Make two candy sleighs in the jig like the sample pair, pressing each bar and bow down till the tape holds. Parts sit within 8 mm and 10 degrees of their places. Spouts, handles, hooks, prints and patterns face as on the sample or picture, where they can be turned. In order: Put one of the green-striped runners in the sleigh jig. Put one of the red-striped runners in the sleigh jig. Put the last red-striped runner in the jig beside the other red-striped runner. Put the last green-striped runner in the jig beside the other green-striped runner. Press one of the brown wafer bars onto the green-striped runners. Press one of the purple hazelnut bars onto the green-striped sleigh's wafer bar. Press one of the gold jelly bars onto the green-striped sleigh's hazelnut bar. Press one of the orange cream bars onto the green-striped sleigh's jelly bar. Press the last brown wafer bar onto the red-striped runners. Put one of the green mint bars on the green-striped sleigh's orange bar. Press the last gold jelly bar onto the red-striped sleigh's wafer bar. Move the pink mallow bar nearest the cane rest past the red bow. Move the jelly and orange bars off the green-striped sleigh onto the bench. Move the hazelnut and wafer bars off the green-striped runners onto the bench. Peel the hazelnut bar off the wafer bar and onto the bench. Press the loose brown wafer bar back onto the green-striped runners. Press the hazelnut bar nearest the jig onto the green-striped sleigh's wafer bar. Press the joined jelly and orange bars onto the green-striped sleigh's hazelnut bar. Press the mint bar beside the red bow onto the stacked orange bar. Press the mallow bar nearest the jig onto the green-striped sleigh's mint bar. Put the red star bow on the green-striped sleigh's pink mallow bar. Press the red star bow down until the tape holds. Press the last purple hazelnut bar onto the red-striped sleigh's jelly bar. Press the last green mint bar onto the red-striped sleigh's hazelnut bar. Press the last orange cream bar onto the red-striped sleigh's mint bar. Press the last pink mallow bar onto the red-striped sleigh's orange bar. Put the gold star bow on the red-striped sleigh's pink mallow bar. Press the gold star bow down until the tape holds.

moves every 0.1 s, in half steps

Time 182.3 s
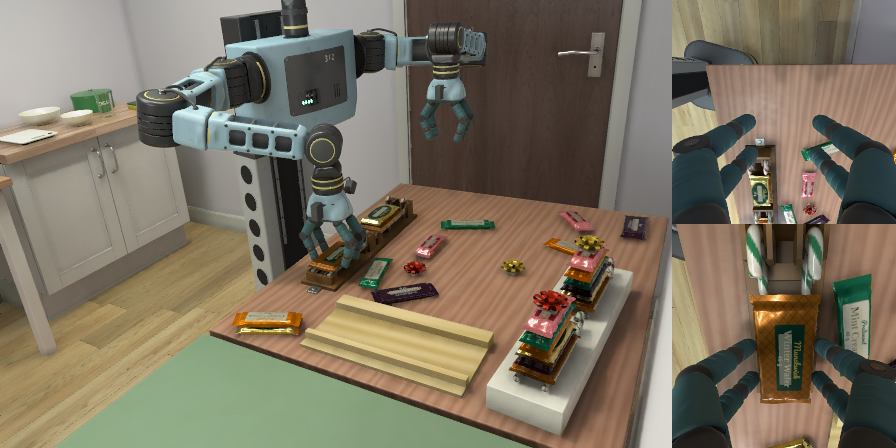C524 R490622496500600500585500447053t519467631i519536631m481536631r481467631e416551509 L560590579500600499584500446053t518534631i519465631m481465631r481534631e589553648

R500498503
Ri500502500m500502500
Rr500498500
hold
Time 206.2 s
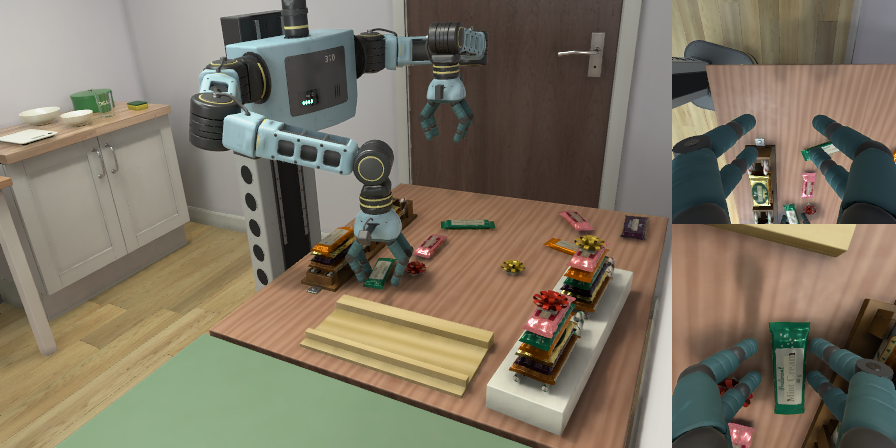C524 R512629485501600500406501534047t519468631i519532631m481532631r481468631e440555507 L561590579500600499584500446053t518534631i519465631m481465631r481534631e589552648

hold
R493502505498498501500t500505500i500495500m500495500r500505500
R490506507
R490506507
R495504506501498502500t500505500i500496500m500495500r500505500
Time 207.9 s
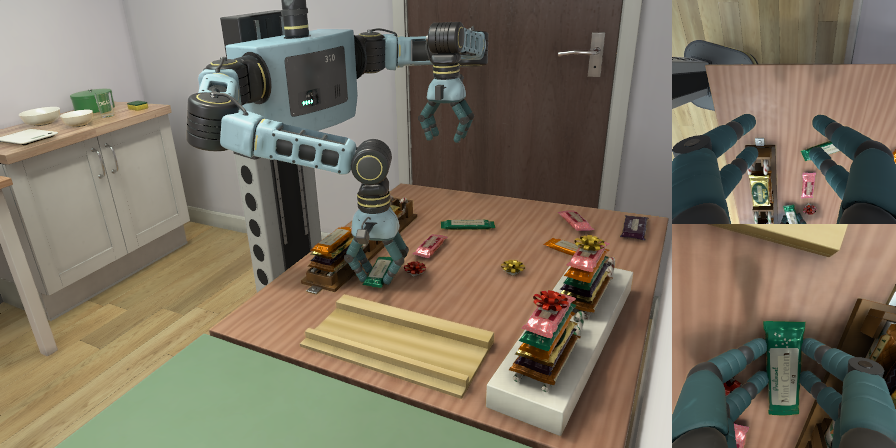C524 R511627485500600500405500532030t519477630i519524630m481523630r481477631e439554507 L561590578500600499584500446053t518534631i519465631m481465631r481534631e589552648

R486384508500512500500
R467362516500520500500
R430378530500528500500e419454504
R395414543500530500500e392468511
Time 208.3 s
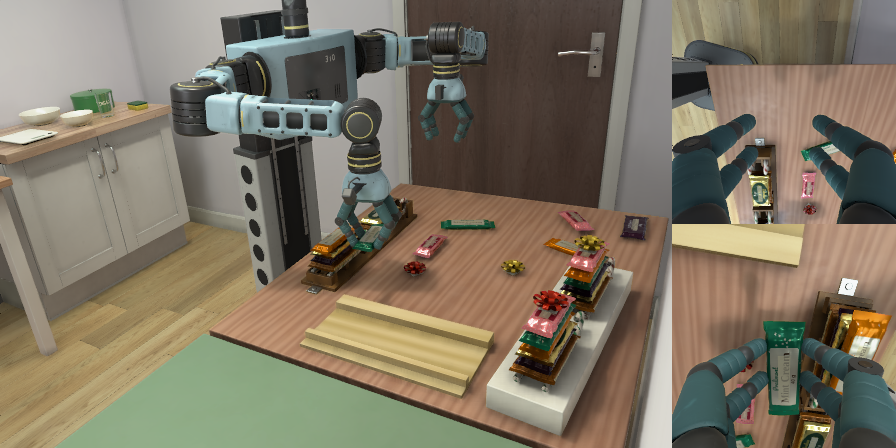C524 R506608488500600500409500541030t519477630i519524630m481523630r481477631e432547506 L561590579500600499584500446053t518534631i519465631m481465631r481534631e589552648

R389462544501526502500
R405496538501520502500
R441510525
R472510513
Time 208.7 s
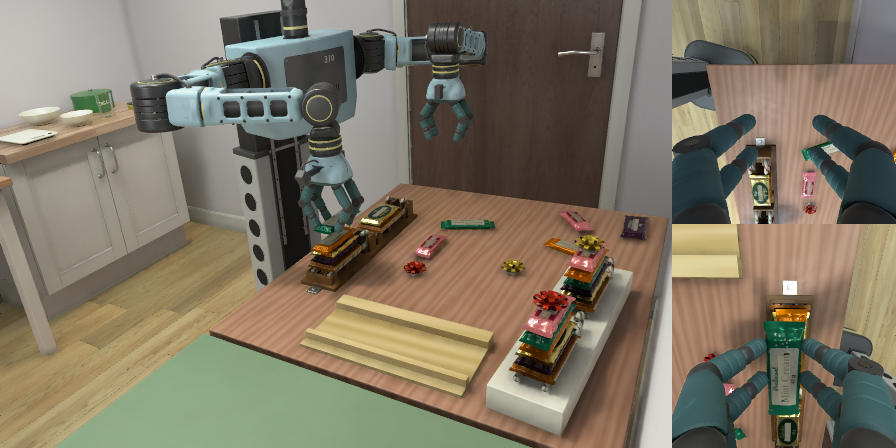C524 R490604494501600499415501552030t519477630i519524630m481523630r481477631e415546509 L560590579500600499584500446053t518534631i519465631m481465631r481534631e589552648

hold
hold
hold
hold
R496512501
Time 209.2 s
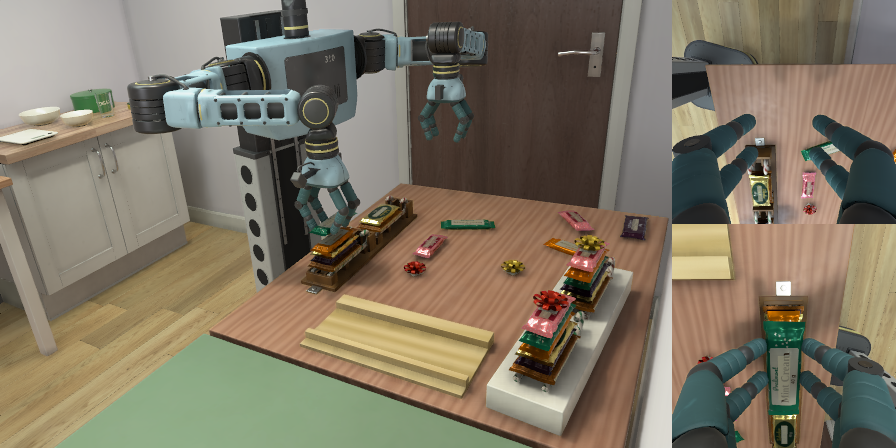C524 R489604494500600500415500553030t519477630i519524630m481523630r481477631e414546510 L560590579500600499584500446053t518534631i519465631m481465631r481534631e589552648

R496526498
R496530498
R497524500
R498518501
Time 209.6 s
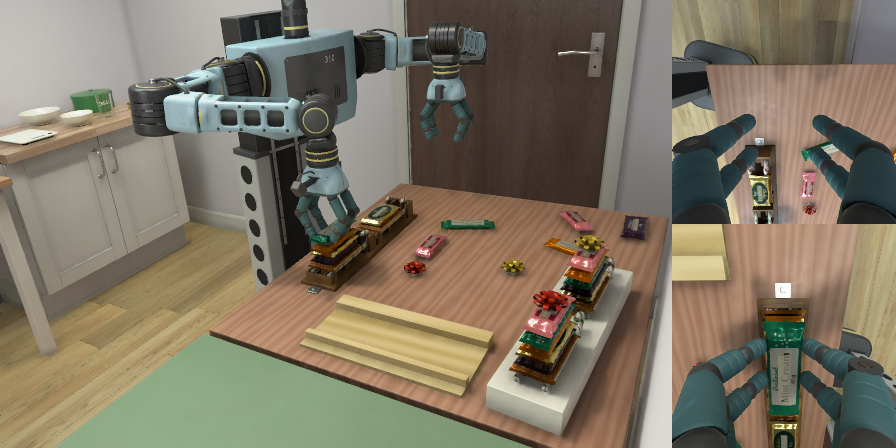C524 R489609494500600500415500553030t519477630i519524630m481523630r481477631e414547510 L560590578500600499584500446053t518534631i519465631m481465631r481534631e589552648

R500514503
hold
hold
hold
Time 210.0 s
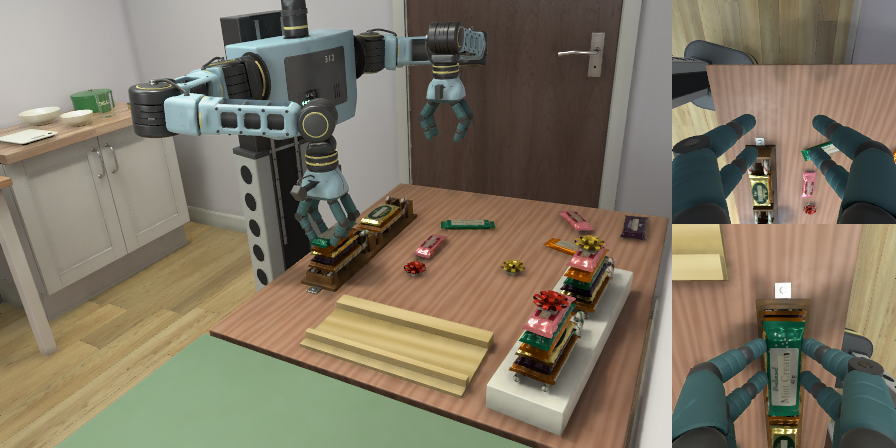C524 R489610494500600500415500553030t519477630i519524630m481523630r481477630e414548510 L560590579500600499584500446053t518534631i519465631m481465631r481534631e589552648

Rt500505499i500491498m500491498r500509498
Rt500502499i500497499m500497499r500503499
R500502503t500499500i500501500m500501500r500499500
Rt500497500i500503500m500503500r500497500
Rt500495500i500505500m500505500r500495500
Rt500492500i500507500m500508500r500492500
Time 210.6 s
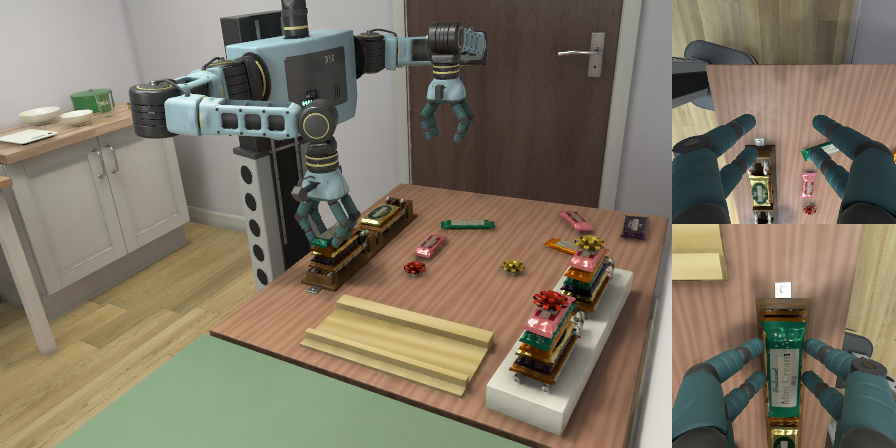C524 R489611494500600500415500553038t519473630i519527630m481527630r481473631e414548509 L561590578500600499584500446053t518534631i519465631m481465631r481534631e589552648

Rr500494500
Rt500496501m500504501
hold
R498496501i500501501
R498494501
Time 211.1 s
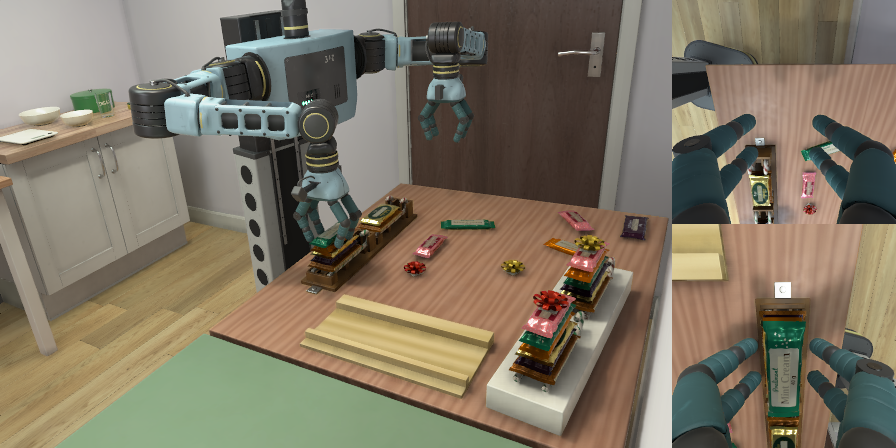C524 R489611494500600500415500553048t519468631i519532631m481532631r481468631e414548510 L560590579500600499584500446053t518534631i519465631m481465631r481534631e589552648

R498490501
R500484503
R506464505
R519444509
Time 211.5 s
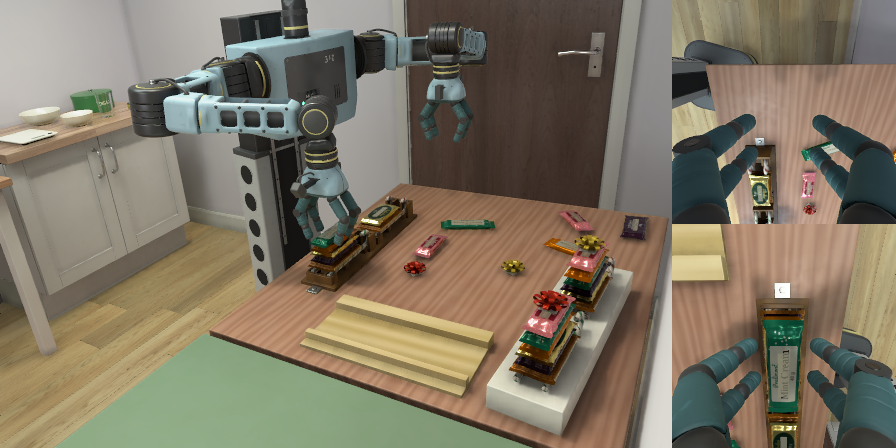C524 R489608494500600500415500553048t519468631i519532631m481532631r481468631e414547510 L560590579500600499584500446053t518534631i519465631m481465631r481534631e589552648

R552440524
R587452539
R616470550e612478484
R630488555e623480491
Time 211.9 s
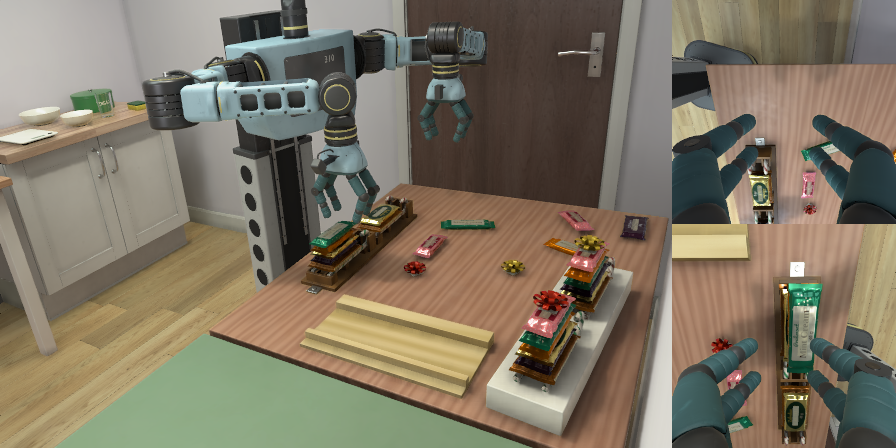C524 R501600498500600500415500553048t519468631i519532631m481532631r481468631e425544507 L560590579500600499584500446053t518534631i519465631m481465631r481534631e589552648

R633504555
R631518556
R625536556
R618556551
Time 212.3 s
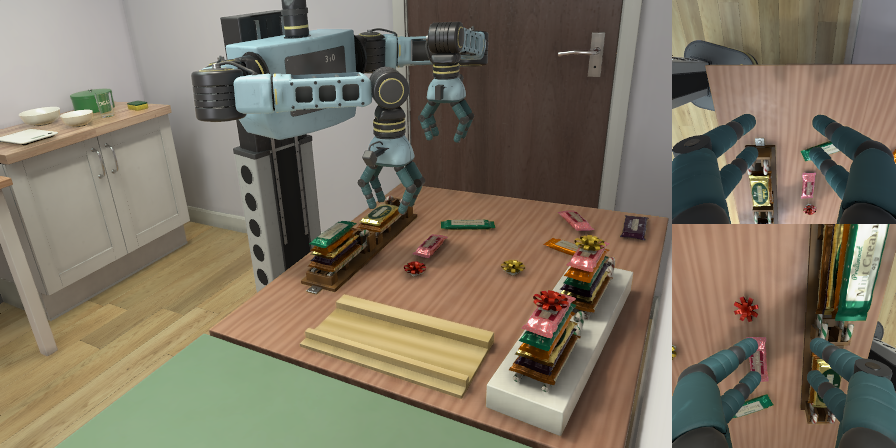C524 R520601506499600500415499553048t519468631i519532631m481532631r481468631e447543508 L561590579500600499584500446053t518534631i519465631m481465631r481534631e589552648

R600582544
R579602535
R552602524
R529586514
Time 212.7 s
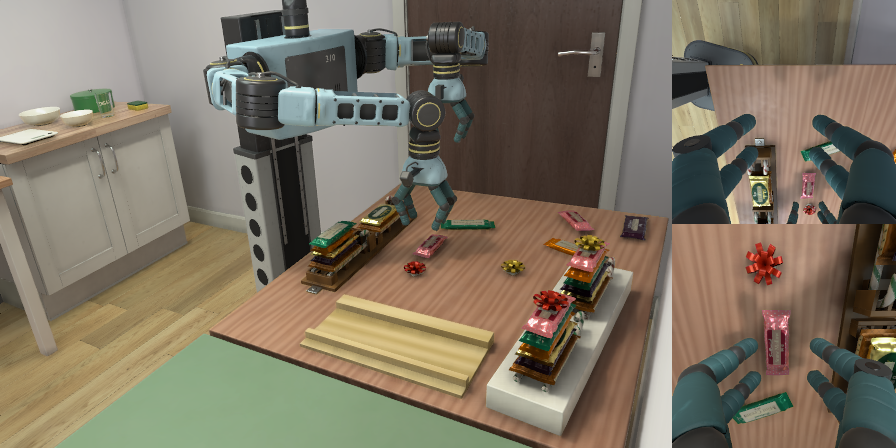C524 R538616513499600500415499553048t519468631i519532631m481532631r481468631e463550512 L561590579500600499584500446053t518534631i519465631m481465631r481534631e589552648

R512556506
hold
hold
hold
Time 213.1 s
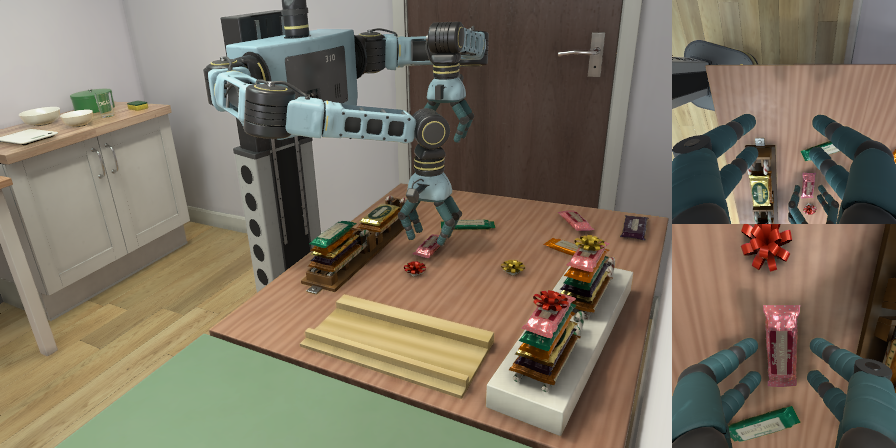C524 R540623514499600500415500553048t519468631i519532631m481532631r481468631e465553513 L561590579500600499584500446053t518534631i519465631m481465631r481534631e589552648

hold
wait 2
R499520498t500505500i500495500m500495500r500505501
R499538496500500497500
R500538497t500505500i500495500m500494500
